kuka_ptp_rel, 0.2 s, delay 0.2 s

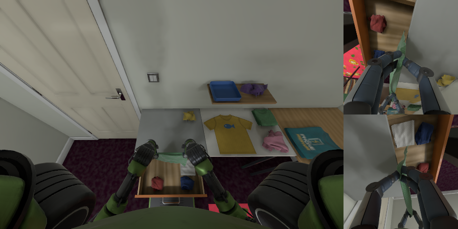R joints -32 -26 134 -19 -71 -141, 326 -90 1002, 1 13 -99, -100 7 0, 0, tips 0 -7 146, 12 4 147, -12 3 147. L joints -29 -28 135 -18 -71 -142, 323 104 1003, 1 -12 -99, 100 10 0, 0, tips 0 5 147, 12 -6 148, -12 -5 148. Torso joints 765. Base. Head 0 55. Camera 102 0 1760, 57 0 -82, 0 -100 0

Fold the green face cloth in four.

R: PTP_REL {A1 2.93, A2 4.27, A3 -3.82, A4 2.63, A5 -1.60, A6 -3.08}
R: GRIP(0.2)
L: PTP_REL {A1 2.86, A2 4.33, A3 -3.77, A4 2.54, A5 -1.75, A6 -3.03}
